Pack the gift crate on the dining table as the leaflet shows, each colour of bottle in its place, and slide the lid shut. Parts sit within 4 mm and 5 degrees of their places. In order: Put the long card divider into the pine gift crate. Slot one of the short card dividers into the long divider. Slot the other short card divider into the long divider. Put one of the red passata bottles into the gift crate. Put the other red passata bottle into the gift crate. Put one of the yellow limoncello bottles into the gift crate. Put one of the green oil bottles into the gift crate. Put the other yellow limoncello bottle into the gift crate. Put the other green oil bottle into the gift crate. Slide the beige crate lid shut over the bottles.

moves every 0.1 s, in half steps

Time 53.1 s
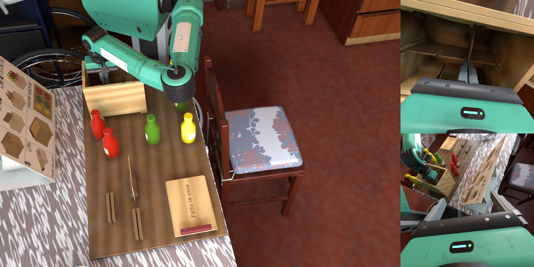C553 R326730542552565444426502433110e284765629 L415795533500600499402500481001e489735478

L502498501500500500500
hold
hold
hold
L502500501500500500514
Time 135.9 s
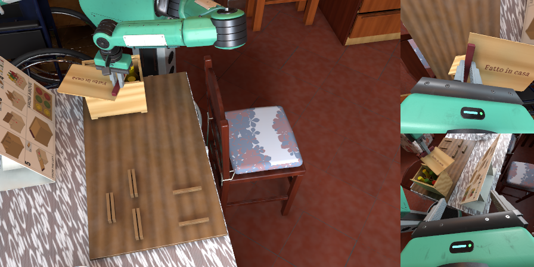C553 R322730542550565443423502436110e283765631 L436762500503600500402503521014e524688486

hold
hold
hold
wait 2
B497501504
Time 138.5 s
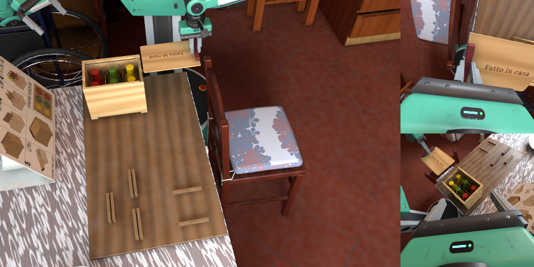C553 R380730540568565467455502411110e310765606 L501762545503600501402503481014e588689567

L501544506
L501550506
L500536504
L500518504
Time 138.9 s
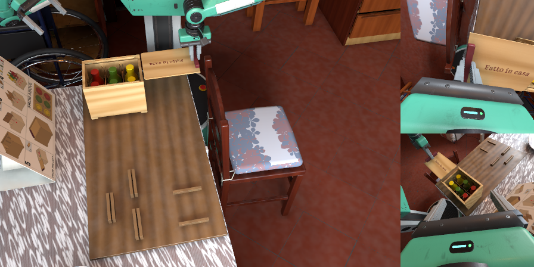C553 R380730540568565467454502411110e310765606 L501772545503600501402503481014e588693564

L501506503
hold
hold
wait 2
L502496504
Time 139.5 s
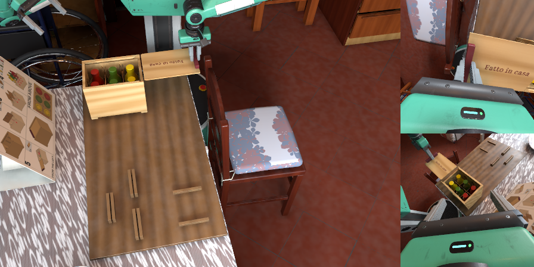C553 R380730540568565467454502411110e310765606 L501772545503600501402503481014e588693564

hold
hold
hold
L493508503499500502500
L485518502
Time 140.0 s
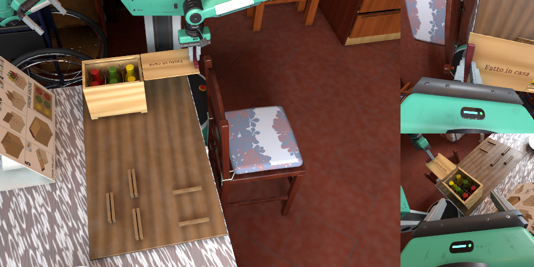C553 R380730540568565467454502411110e310765606 L500773545502600501402502481014e587693564

L485520502499498502500
L487516501
L488510500
L487504499
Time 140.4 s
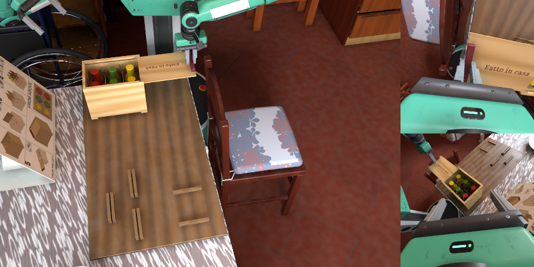C553 R380730540568565467454502411110e310765606 L497776545502600500402502480014e584695560

L482500498
L478500498e475492484
L478500498499502502500
L479500499
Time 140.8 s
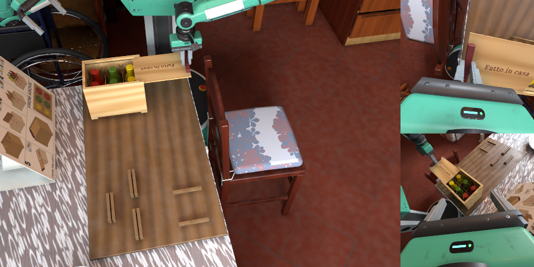C553 R380730540568565467454502411110e310765606 L492777544501600500402501480014e580693558

L488500500
hold
L501498503502500501500
hold
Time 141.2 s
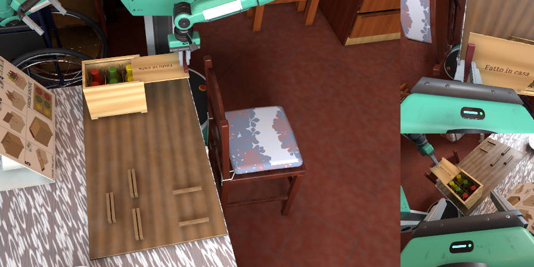C553 R380730540568565467454502411110e310765606 L491777544501600500402501480014e578693556

hold
L484500499
L465500495499500502500
L449500491
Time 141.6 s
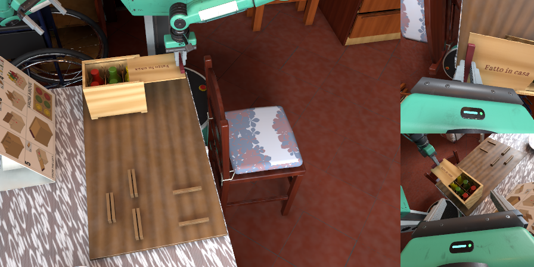C553 R380730540568565467454502411110e310765606 L486777543501600500402500480014e575693554

L441500489
L432500488
L428498487e426496467
L425500488e422496470
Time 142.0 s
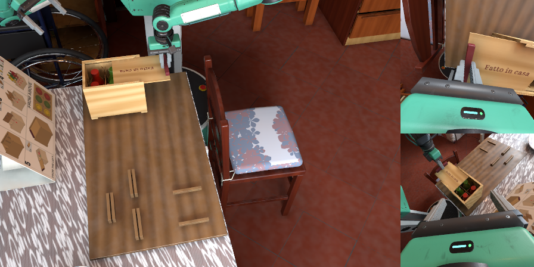C553 R380730540568565467454502411110e310765606 L471777540501600500402500480014e561693547

L423500487
L425500488
L430500487
L445500489
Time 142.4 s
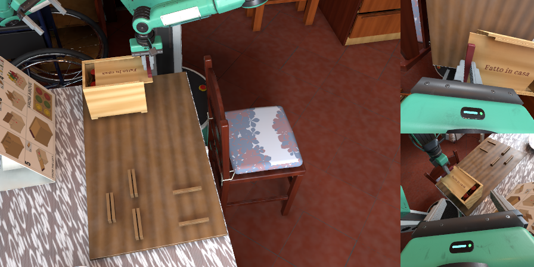C553 R380730540568565467454502411110e310765606 L456777537501600499402501481014e546693542

L461500494501500503500
L476500497
L482500498
L487500499
